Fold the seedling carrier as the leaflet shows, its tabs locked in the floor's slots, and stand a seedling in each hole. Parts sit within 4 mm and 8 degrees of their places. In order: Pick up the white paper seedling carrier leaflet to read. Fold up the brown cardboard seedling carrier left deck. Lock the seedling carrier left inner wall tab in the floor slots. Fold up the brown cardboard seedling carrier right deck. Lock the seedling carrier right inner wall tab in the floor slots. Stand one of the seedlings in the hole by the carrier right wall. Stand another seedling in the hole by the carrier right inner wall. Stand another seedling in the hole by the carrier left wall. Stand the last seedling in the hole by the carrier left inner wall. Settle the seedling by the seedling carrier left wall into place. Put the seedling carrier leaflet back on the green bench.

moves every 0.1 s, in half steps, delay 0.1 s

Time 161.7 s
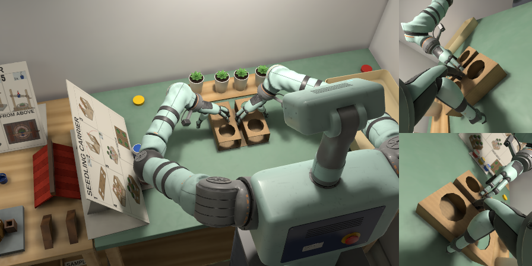C553 R551827510512599503403513478081t513491604i518595601m503593604e629773477 L515823502510599503403511477080t513513601i518408603m504407604e468777428

R506454502496500513500t500498499 L499488497496496507500
R504448499496500511500t500497499i500499501m500499500 L496452499496492507500
R501430503498502508500t500497499i500498502 L487432502498478506500m500501500
R500408506499504502500t500497499i500497502 L472436503498460506500m501497499
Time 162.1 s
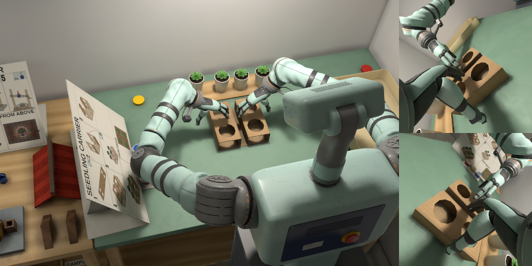C553 R552817511504600501402504478081t513489603i518595601m503593604e633772478 L514817502508600502404508472080t513513601i518408603m503412605e466775428

R495408522500516500500 L461446504497446503500m501496499
R488426542499530502500 L456452505495440503500
R485450560501544503500 L455454509497438503500
R485472573501554503500 L455454511497436503500
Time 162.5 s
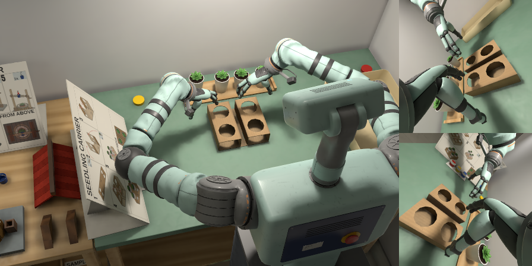C553 R550800518503600500400503495081t512487602i518592603m503593604e633762482 L505805504504600501423504436080t513513601i518408603m504408604e457767423

R484484577501560503500 L457456509497436503500
R484488577502562501500 L458456507497438503500
R484488577502562501500 L456454507497438503500
R482488576503564503500 L458454507497438501500
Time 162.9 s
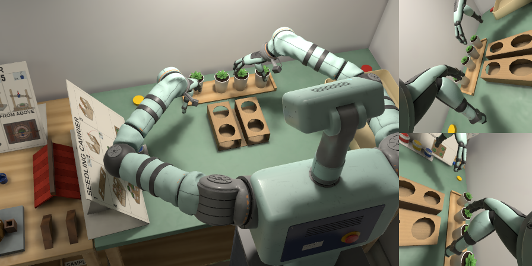C553 R546796538502600498410502544081t512487602i518592603m503593604e624755484 L493795506500600500468500405080t513513601i518408603m504408604e451756420

R482494576504564501500 L469466505497454501500
R483500579504562501500 L487482502497478501500
R488502557504546501500
hold
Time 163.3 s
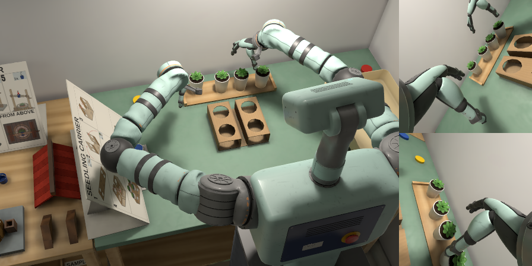C553 R542796552500600498435501576081t512487602i518592603m503593604e611751483 L489790507500600499489499401080t513513601i518408603m504408604e450753420

R502500501
R505498497502502501500
hold
hold
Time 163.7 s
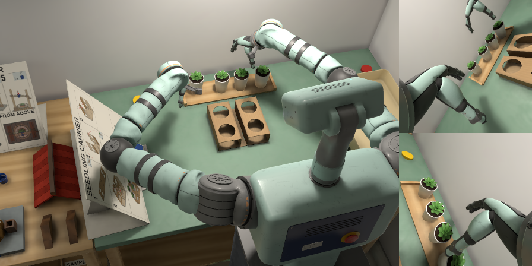C553 R542796554500600500439500579081t512487602i518592603m503593604e607750483 L489790507500600498488498401080t513513601i518408603m504408604e450753420

hold
hold
R504498495 L503498497
R506496494 L507498498
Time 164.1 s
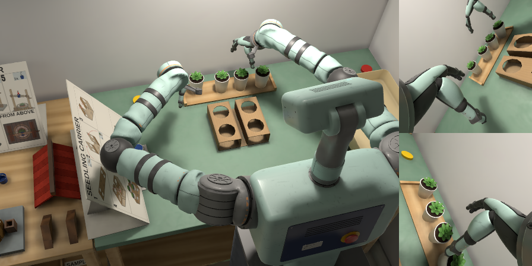C553 R541796554500600500439500579081t512487602i518592603m503593604e607750483 L489791507500600498488498401080t513513601i518408603m504408604e450753420

hold
R506496496
hold
hold
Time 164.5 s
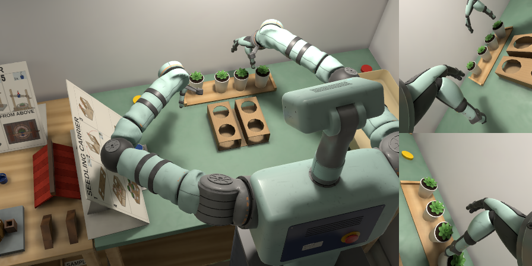C553 R542796554500600500439500579081t512487602i518592603m503593604e608750483 L490791507500600498488498401080t513513601i518408603m504408604e450753421

R502500494 L503498497
R502514494e492528499 L503512499e501516504
R503530497e491560501 L503530499e498532508
R503540499500500500500e492576504 L503540499e493540508
R502536501e496574505 L502534501e491536508
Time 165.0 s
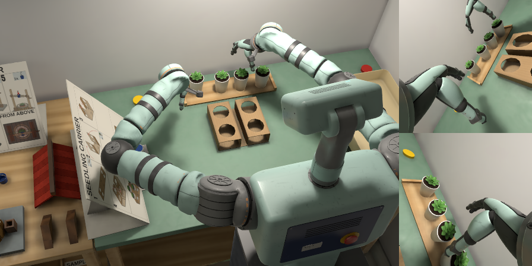C553 R542801553500600499439500579081t512487602i518592603m503593604e608761483 L490796507500600498488498401080t513513601i518408603m504408604e450758421

R503520499e496562505 L501518498e491526508
R504498495e492536499 L501498496
Re491510495
R504490493
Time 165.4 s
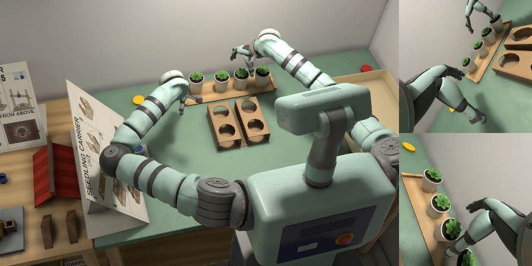C553 R542806554500600499439501579081t512487602i518592603m503593604e608770484 L490800508500600498488498401080t513513601i518408603m504408604e448761422

hold
R503500499
R502504501t500503502i500496502m500497502 L502500501
R503518499t500505502i500495502m500495502
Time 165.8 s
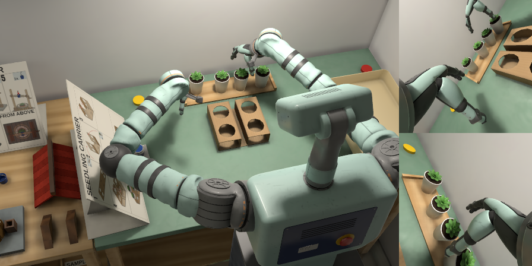C553 R542805554500600500439500579081t512487602i518592603m503593604e607770483 L490800507500600498488498401080t513513601i518408603m504408604e448761422

R503530497i500495502m500495501
R505536497t500505501i500496501m500495500
R505536497t500503501i500495501m500495500
R503534497i500495500m500495500
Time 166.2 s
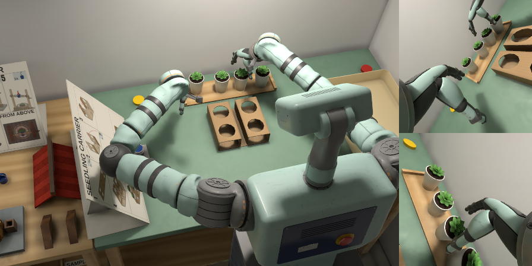C553 R542811554500600500439500579081t513492604i518586605m503587605e607772482 L490800507500600498488498401080t513513601i518408603m504408604e448761422

R501530496t500506500i500496500m500495500
R503522497t500505500i500497500m500495500
R503512497t500504500i500496500m500495500
R503504497t500503500i500496500m500495500
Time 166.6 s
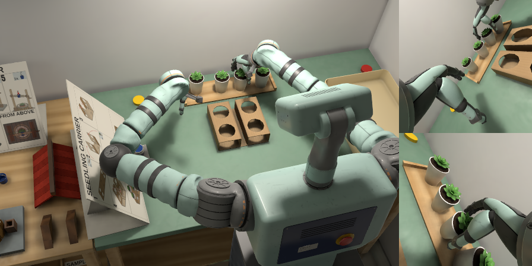C553 R542819554500600500439500579069t513498605i518580606m504580605e606775481 L490800507500600498488498401080t513513601i518408603m504408604e448761422

Rt500504500i500496500m500495500
Rt500504500i500496500m500495500
Rt500504500i500496500m500495500
Rt500504500i500496500m500495500
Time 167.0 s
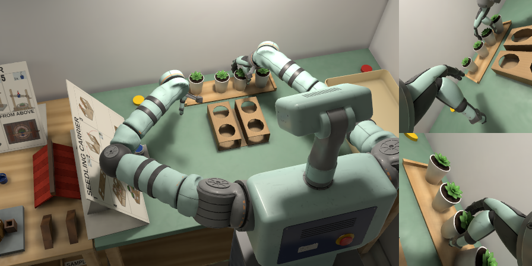C553 R542819554500600500439500579059t513503605i518574606m504574605e606775481 L490800507500600498488498401080t513513601i518408603m504408604e448761422

Rt500504500i500496500m500495500
Rt500504500i500496500m500495500
Rt500504500i500496500m500495500
Rt500499500i500496500m500499500
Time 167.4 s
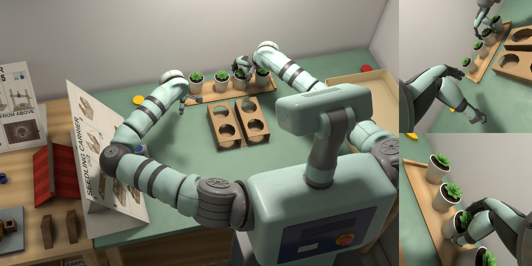C553 R542819554500600500439500579050t513506605i518569606m504568605e606775481 L490800507500600498488498401080t513513601i518408603m504408604e448761422

Rt500501500i500500499
Rt500505500i500498500m500499500
Rt500510500i500496500m500497500
R504492495m500497499
R504480495i500495499m500496499
R504462493
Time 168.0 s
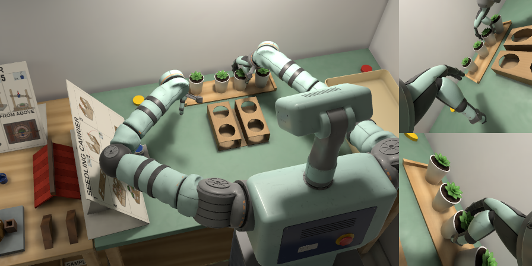C553 R542818554500600500439500579048t513508605i518569606m504568605e606775481 L490800507500600498488498401080t513513601i518408603m504408604e448761422

R506438481
R510426463i500495500
R515436440
R519456416
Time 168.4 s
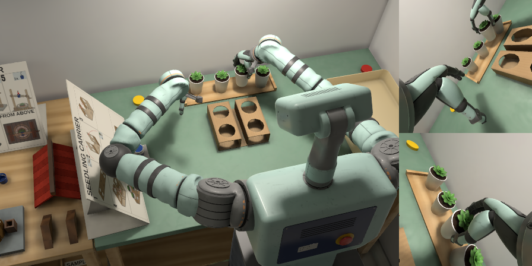C553 R543808550500600500439500579048t512507605i518569605m504566605e611775482 L490800507500600498488498401080t513513601i518408603m504408604e448761422

R521478402
R523492396
R522498394498502499500e544540481
R522500394
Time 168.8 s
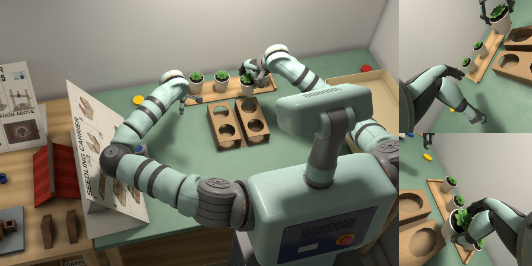C553 R547802527500600501439499579047t512508605i518569605m504566605e625787478 L490800507500600498488498401080t513513601i518408603m504408604e448761422

R524500394
R521500402
R517502421
R512504443t502508499m500499500
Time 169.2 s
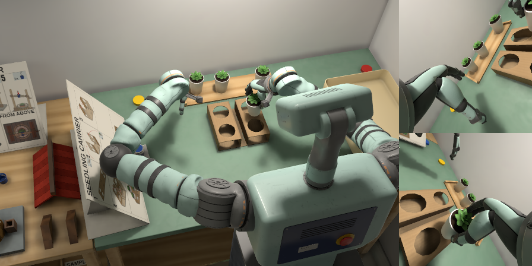C553 R551802508500600501440499580047t512508605i518569605m504566605e630793474 L490800507500600498488498401080t513513601i518408603m504408604e448761422

R505504470
R501500490
hold
hold
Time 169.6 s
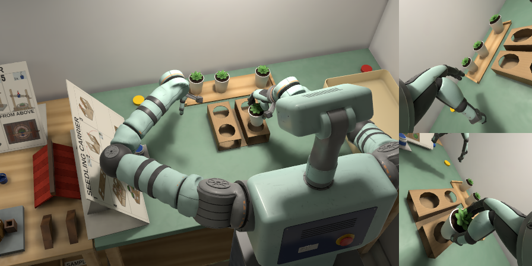C553 R552804501500600500440500580047t514508604i518569605m503566605e631795473 L490800507500600498488498401080t513513601i518408603m504408604e448761422

hold
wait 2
Rt499507500
hold
hold
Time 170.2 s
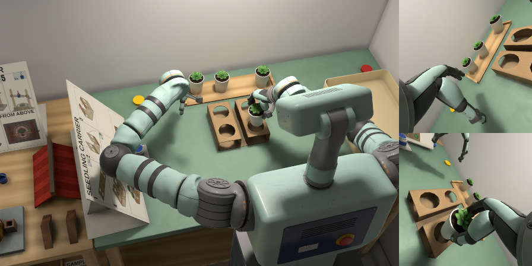C553 R552804501500600500439500580047t513508605i518569605m503566605e631795473 L490800507500600498488498401080t513513601i518408603m504408604e448761422

R501500498
R501516498
R503534499
R503544499
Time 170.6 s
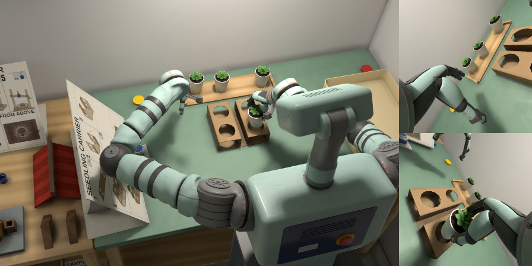C553 R552808501500600500440500580047t512508605i518569605m503566605e632797471 L490800507500600498488498401080t513513601i518408603m504408604e448761422

R503550499
R501544498
R503532499
R503522499t502507500i499494500
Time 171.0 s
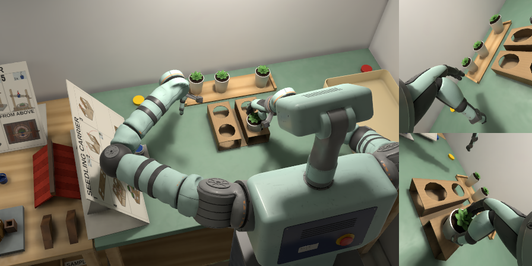C553 R552817501500600500439500580047t512508605i518569605m503566605e634800468 L490800507500600498488498401080t513513601i518408603m504408604e448761422

R503516499
hold
hold
R501500498
